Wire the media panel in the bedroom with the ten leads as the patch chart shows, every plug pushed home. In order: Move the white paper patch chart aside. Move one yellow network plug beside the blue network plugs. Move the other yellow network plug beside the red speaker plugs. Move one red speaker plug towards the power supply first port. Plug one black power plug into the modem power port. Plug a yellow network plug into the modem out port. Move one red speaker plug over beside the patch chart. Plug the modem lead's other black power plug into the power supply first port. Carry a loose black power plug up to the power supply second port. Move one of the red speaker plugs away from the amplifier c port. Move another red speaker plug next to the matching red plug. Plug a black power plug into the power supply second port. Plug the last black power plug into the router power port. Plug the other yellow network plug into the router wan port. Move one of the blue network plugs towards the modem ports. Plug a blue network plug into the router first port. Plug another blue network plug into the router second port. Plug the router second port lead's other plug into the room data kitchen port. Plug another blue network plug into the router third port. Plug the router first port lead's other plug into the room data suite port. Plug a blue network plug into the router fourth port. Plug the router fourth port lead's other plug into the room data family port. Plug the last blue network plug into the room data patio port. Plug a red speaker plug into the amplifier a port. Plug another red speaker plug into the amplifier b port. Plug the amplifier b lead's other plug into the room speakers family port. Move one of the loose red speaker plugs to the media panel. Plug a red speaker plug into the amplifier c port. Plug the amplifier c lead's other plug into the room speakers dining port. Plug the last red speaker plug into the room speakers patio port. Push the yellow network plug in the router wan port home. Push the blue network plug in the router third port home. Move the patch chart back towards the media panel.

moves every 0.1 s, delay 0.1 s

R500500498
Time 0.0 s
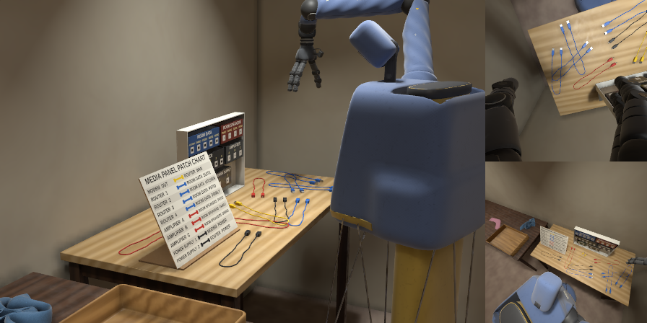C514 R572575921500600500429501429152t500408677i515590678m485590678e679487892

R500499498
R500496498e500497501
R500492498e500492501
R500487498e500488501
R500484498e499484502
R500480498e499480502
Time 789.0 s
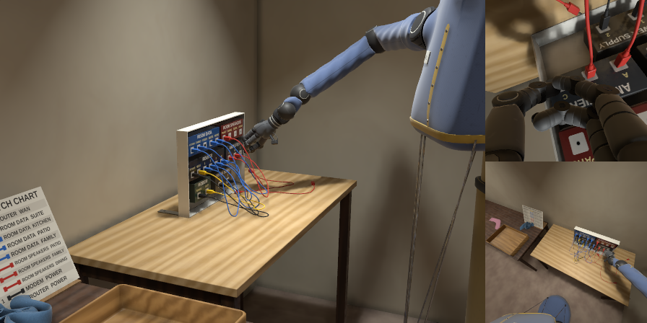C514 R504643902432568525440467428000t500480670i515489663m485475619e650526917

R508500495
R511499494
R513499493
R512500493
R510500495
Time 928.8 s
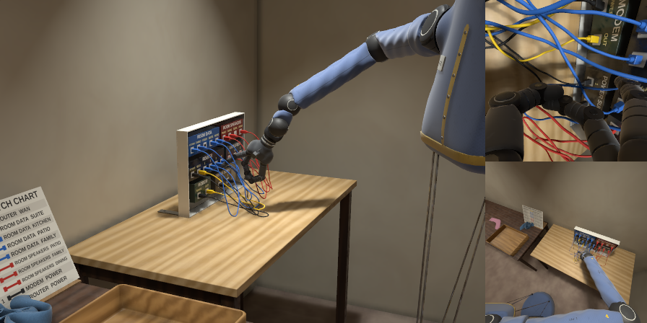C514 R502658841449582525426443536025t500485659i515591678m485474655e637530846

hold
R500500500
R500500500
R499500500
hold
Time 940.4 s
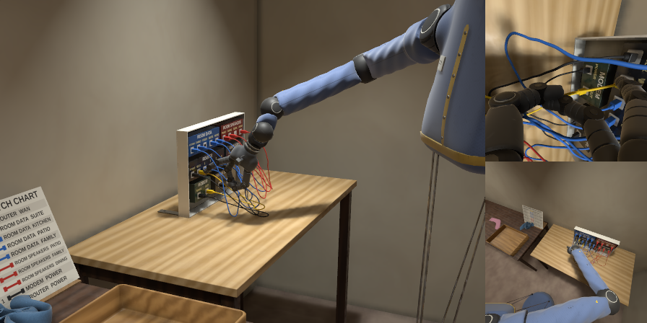C514 R486657810448582525426443536026t500485659i515594676m485474654e622550840

Ri500497502
Ri500492505
R502500498i500488507
R507500495500500499500i500486507
R513500491i500485506
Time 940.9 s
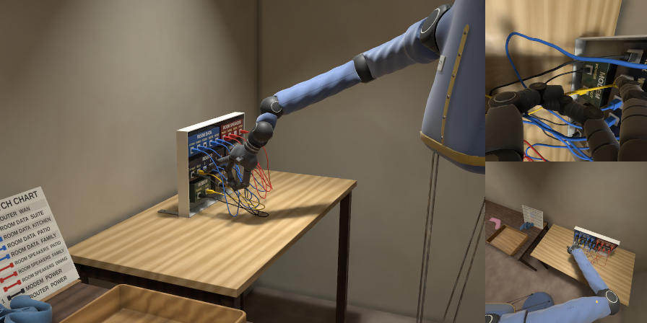C514 R486657810449582525426443536024t500485659i515589680m485474654e622550840

R521493487i500491502
R526486485i500504497
R527480486i500510495
R527478487i500511496
R526478487t500480509
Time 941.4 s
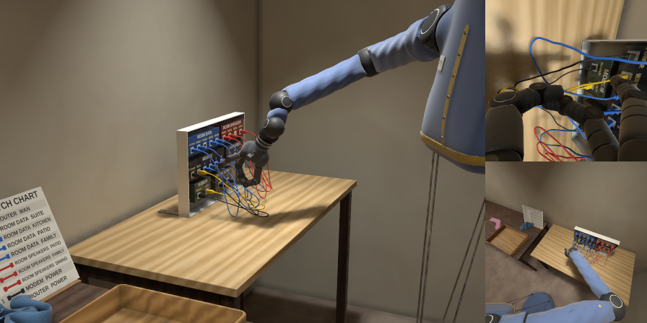C514 R499650803449582525426443536023t500485659i515587679m485474654e628542843

R526479488i500503499
R523482489
R518484492500501499500
R513489493
R509493495499500499500
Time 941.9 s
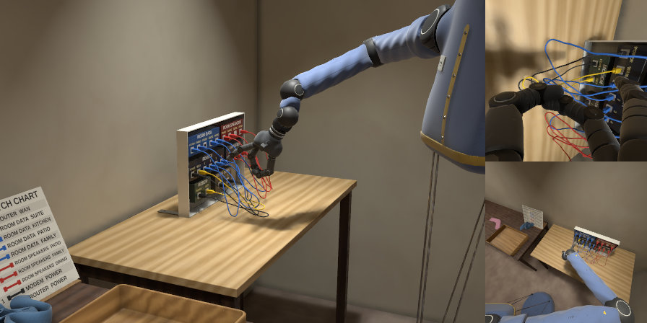C514 R510641798450583525426444537024t500485659i515590678m485474654e632534845

R505497497t500481508
hold
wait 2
Rt500480509m500506499
R501499499t500469515m500524515
Rt500447521m500569530
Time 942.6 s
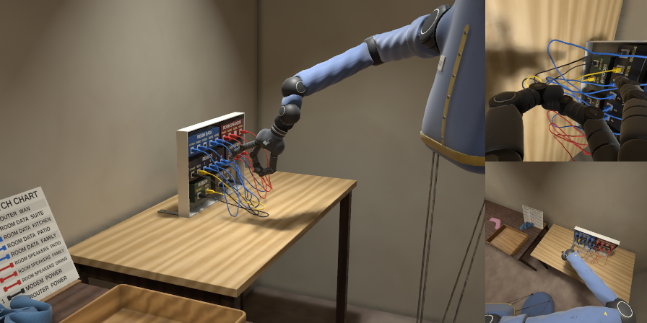C514 R511640798450583525425445537024t500485659i515590678m485474654e633533845

Rt500428519m500604527
Rt500424514m500612519
Rt500423511m500602516
Rm500601512
Rm500600510
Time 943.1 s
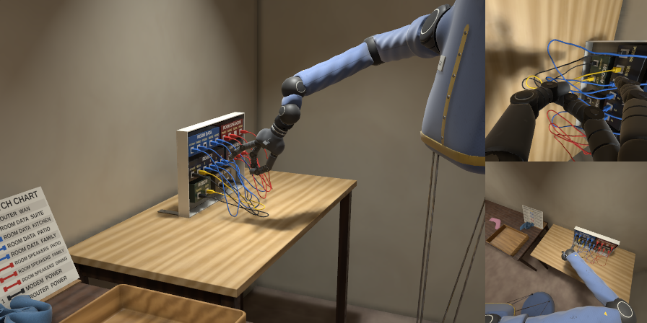C514 R511640798450583525425445537019t500496676i515590678m485486672e633533845

Rt500418504m500599508
Rt500416503m500597507
Rt500415503m500598507
hold
Rm500598506
Rt500414502m500597506
hold
Rt500414502m500605504
Rm500603504
Rm500598507
Rm500597507
Rm500605504
Rm500604504
Rt500414503m500603505
Rm500598507
Rm500597507
hold
hold
Rm500596506
Rt500414502
Rm500604504
Rm500603505
Rt500414503m500598507
Rm500597507
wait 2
